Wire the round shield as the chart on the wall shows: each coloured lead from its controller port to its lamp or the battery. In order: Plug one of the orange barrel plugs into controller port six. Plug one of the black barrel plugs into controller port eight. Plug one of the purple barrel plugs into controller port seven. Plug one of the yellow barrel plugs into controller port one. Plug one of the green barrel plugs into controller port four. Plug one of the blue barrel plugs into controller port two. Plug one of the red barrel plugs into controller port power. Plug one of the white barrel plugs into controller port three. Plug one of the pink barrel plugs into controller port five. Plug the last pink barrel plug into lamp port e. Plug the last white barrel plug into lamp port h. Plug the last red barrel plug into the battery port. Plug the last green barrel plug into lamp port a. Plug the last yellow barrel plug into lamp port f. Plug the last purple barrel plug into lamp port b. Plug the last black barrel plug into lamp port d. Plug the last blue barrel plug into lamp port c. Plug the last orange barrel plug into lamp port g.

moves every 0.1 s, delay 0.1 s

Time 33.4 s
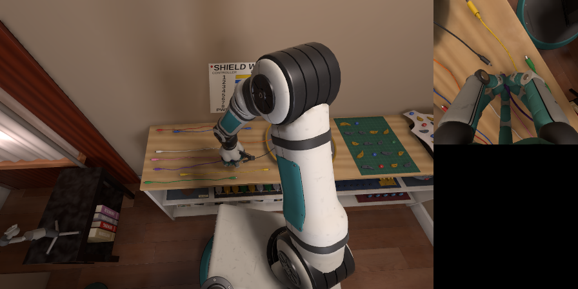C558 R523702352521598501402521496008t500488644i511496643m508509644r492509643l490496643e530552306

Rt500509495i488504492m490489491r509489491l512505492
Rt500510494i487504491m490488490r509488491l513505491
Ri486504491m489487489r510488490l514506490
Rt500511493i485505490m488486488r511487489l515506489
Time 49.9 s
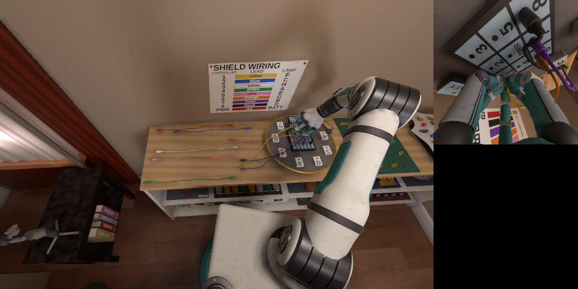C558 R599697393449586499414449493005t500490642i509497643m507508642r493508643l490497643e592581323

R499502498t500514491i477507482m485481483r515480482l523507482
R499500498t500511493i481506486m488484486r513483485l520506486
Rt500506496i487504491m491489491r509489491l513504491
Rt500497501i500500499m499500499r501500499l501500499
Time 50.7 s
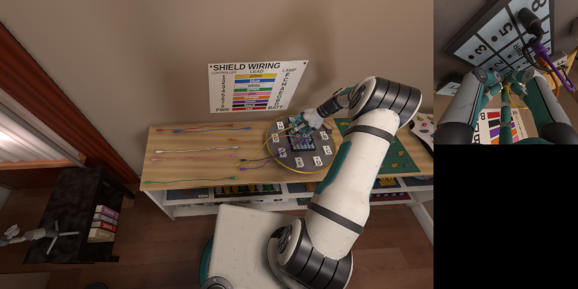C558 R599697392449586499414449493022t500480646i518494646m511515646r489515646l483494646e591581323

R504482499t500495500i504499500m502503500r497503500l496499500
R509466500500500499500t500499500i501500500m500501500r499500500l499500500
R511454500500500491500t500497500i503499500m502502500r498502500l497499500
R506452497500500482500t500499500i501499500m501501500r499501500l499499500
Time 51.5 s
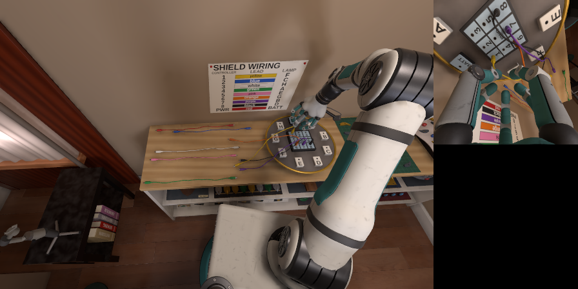C558 R594675386478597500403478493032t500476647i523492647m514519647r486519647l477492647e578557310

R448502468500500493500t500502499i497501499m498498499r502496498l504502498
R449502467500500493500t500506497i492503496m495494496r505492496l508503496
R449502467500500493500t500501500i499500500m499500500r500499500l501500500
R449504467500500493500t500503499i495502498m497496498r503496498l505502498
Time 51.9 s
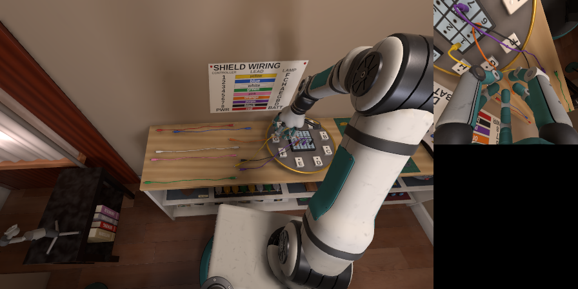C558 R572676372490599501401490493023t500480645i518494645m511516645r489515645l482494645e564546300

R450509468500500493500t500506497i491503495m494492495r506492495l510503495
R451515469499500493500t500499501i502499501m501501501r499502501l498499501
R452519470499500494500t500499501i501500501m501501501r500501501l499500501
R453521470500500494500t500502500i498501500m499498500r501498500l502501500
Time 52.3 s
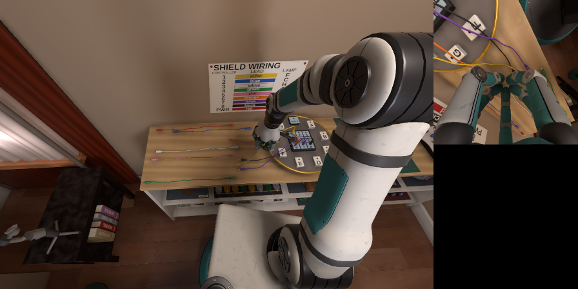C558 R550682359501600500400501493017t500482645i515495643m509513643r491512644l486495643e553541293

R453521470501500494500t500498501i504499502m503503502r497504502l495499502
R453521470501500493500
R454522470500500493500
R456523471500501494500
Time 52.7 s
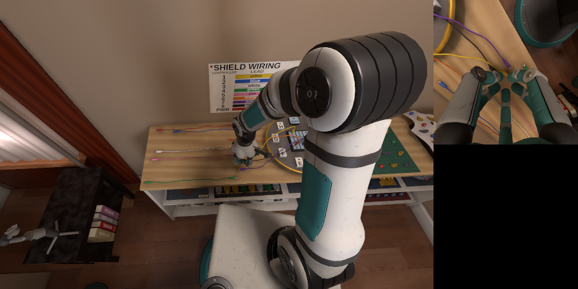C558 R530691347512599502401512493024t500479646i519494646m512516646r488516646l482494646e541542294

R461529474500501494500
R469532479500500495500
R483522488500500497500
R495507495
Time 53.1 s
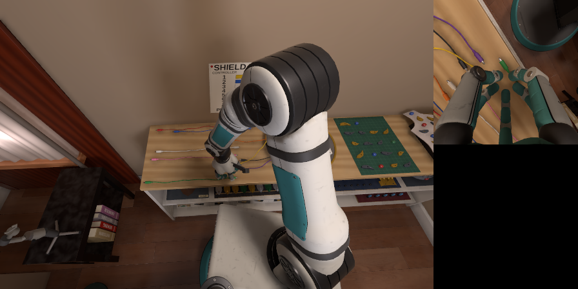C558 R515704337521598501403521493026t500479646i520494646m513517646r487517646l480494646e526549299

hold
hold
hold
hold
R509515501
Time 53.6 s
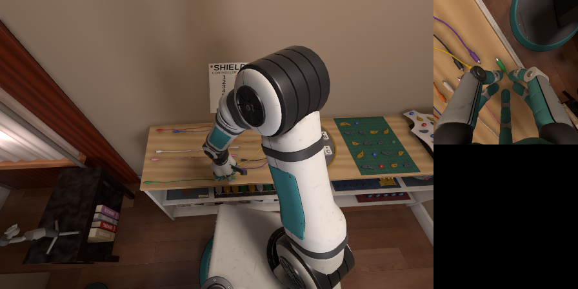C558 R514704337521598501403521493026t500479646i520494646m513517646r487517646l480494646e524550300

R517530501500501501500
R513529501
R506519500
R505509499
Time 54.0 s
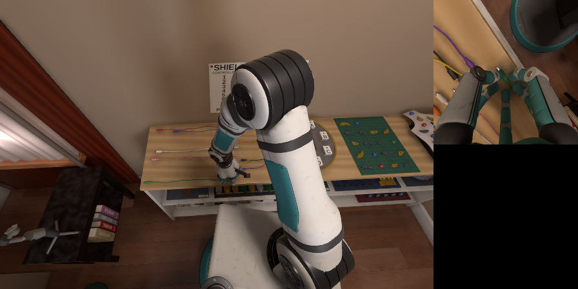C558 R518714337521598501402521494026t500479646i520494646m513517646r487517646l480494646e523556307

R508503498t500500501i499500500m499500500r501499500l501500500
R508503499t500498501
R506503499t500501500i495501498m497496498r504495498l505501498
R504501499i494502497m496495497r504495497l506502497
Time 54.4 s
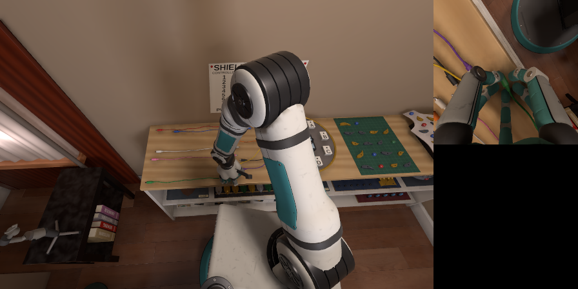C558 R521716337521598501402521494025t500480646i520494646m512517646r488517646l480494646e523558309

R504501499t500503499
hold
R502500499
Rr501497499
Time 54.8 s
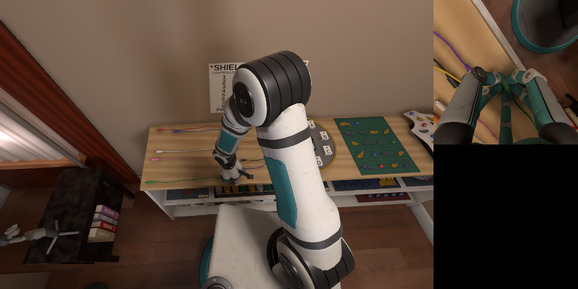C558 R522716338521598501402521494018t500482644i514495644m509514644r491514645l486495644e524558309

hold
Ri499500500m499497499r502496498l501500500
R501498499
R501495499
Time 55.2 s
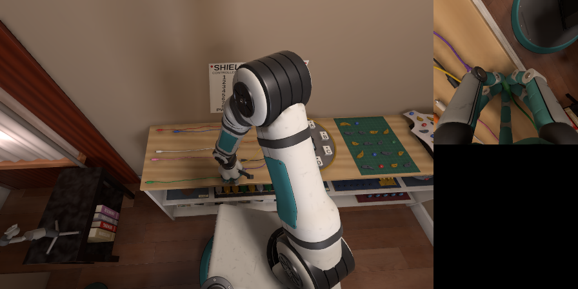C558 R522716338521598501402521494018t500482644i514496643m509514644r490514645l486496643e524558309

R501489498t500502499i498501499m498497498l502501499
R501481498t500504499i497501499m497497499r503497499l503501499
R501471499t500504498i496501498m496496498r503496498l504501498
R501466499t500504499i495502498m496496498r504496498l505502498
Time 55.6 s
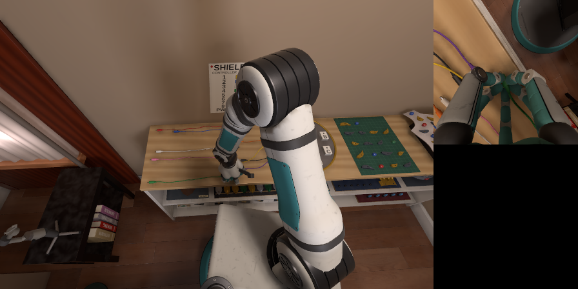C558 R522712337520598501402520494013t500483644i513496643m509511643r492511643l488496643e525554306

R501477499t500504498i494502497m495494496r505494496l506502497
Rt500505498i493503496m495494496r505494496l507503496
Ri492503495m495493495r506493495l508503495
Rt500506497i491504494m494492494r506492494l509504494
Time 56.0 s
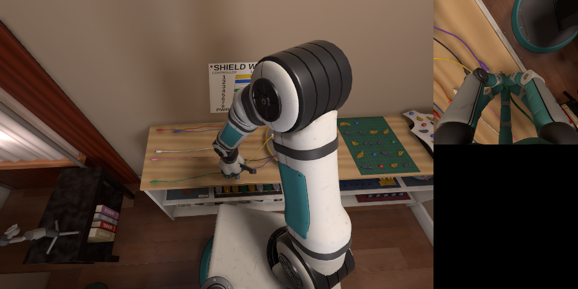C558 R522703337520598501402520494010t500485644i511496643m508510643r493510643l489496643e529548300

R500499499i490504494m493491494r507491494l510504494
Rt500507496i489505493m493491493r507491493l510504493
R512491500501500503500i488505492m492490492r508490492l511505492
R531477502501501508500t500508495i487505491m492489491r508489491l512505491
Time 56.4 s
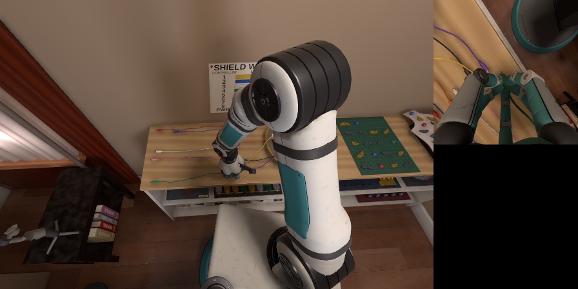C558 R522703337520598501402521494009t500486644i511496643m507509643r493509643l489496643e529548300

R546466503501502511500i486505491m491488491r509489491l513505491
R550462502501502512500t500509495i485506490m491488490r510488490l514506491
R549463502501502512500t500510494i484506489m490487489r510487489l515506490
R548464503501502512500i484507488m490486488r511486488l516506489
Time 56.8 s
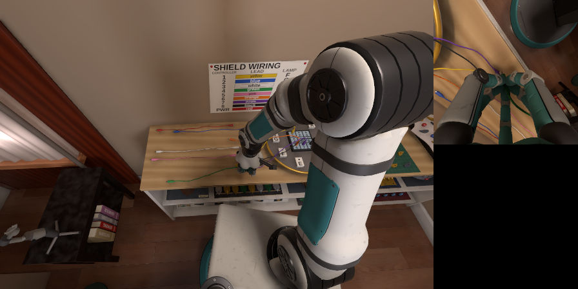C558 R538690339506600502400506497008t500487643i511496643m507509643r493509643l490496642e545539288

R549468504501502511500t500510493i483507487m489485487r511485487l517507487
R552476503500501511500t500511493i482508486r512485487l518507487
R556484504500501512500i481508485m488484486r513484486l519507486
R559491505500502512500t500512493i480508485m487483485r513484485l520507485
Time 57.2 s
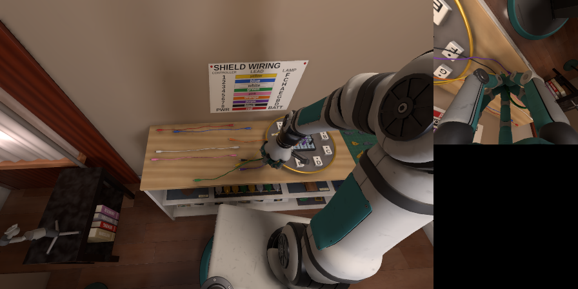C558 R559677341488599504401488500007t500488643i510496643m507509642r493508643l490497642e556535276

R560495505500502511500t500512492i479508483m486483484r514483484l520508484
R561497504500501511500t500513492i478509482m486482483r514482483l521508483
R556497511501502512500t500513491i477509481m485481482r515481482l522508482
R545498527500502513500t500514490m485481481r515481481l523509481
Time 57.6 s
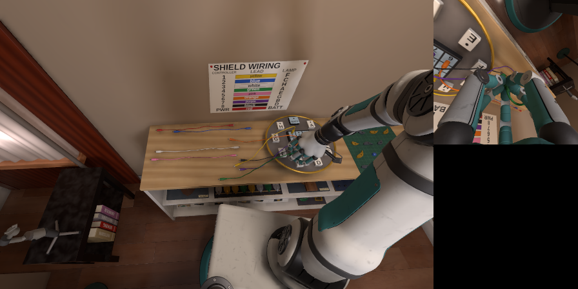C558 R584674343470595505405469502006t500488643i510496642m507508642r493508643l490497642e569538282

R531499542500502513500i476509479m484480480r516480480l524509480
R517500552500502512500t500515490i475509479l524509479
R508500556500502512500
R505500557500502512500
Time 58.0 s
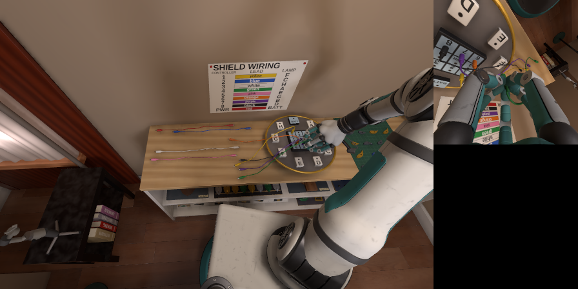C558 R598673359452587506413451505006t500488642i510497642m507508642r493508642l490497642e583549296

R505507550500502510500i475510479
R504521537501501508500
R502533523501501505500
R500538510
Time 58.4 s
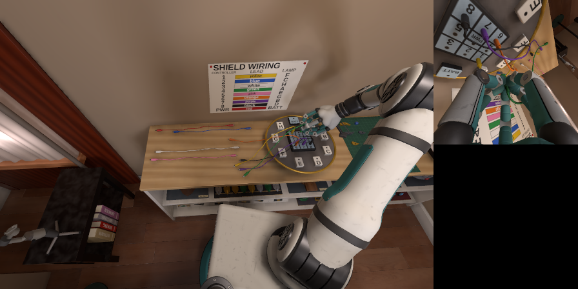C558 R600677380439579506421439507006t500489642i510497642m507508642r493508642l490497642e592565310

R499532501
R499516498
Rt500516489i475508480m484479480r516479480l525508480
hold
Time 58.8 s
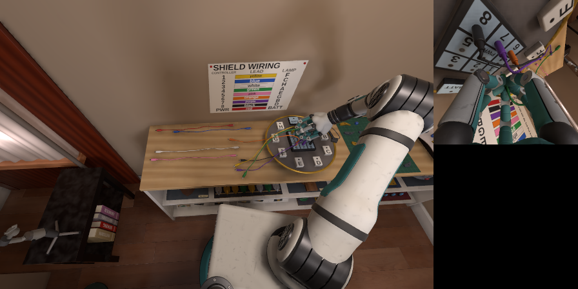C558 R600690383437578507423437508006t500489642i510497642m507508642r493508642l490497642e595574316

hold
hold
hold
hold
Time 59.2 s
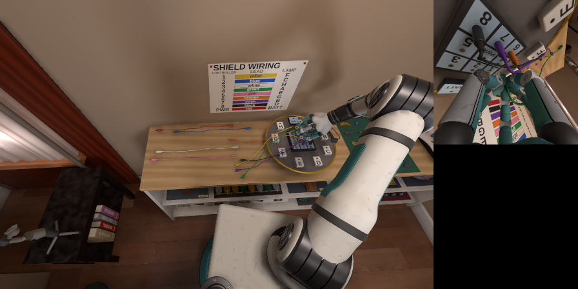C558 R600690383438578507422437508006t500489642i510496642m507508642r493508642l490496642e595574316

hold
hold
hold
R499505499501500497500
